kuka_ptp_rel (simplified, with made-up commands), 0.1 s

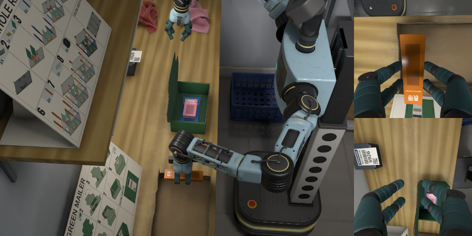R joints 123 44 -109 90 -73 89 46, 527 -219 1071, 13 -1 -99, -99 4 -13, 30, tips 19 -23 131, 19 23 131, -19 23 131, -19 -23 131. L joints 109 74 -113 100 99 -82 -65, 459 369 922, 0 -9 -100, 0 100 -9, 34, tips 19 25 131, 19 -25 131, -19 -25 130, -19 26 131. Torso joints 660. Base. Camera 372 1148 2235, 8 -62 -78, -100 -9 -3

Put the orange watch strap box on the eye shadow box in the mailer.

R: GRIP(29.4)
L: GRIP(19.3)
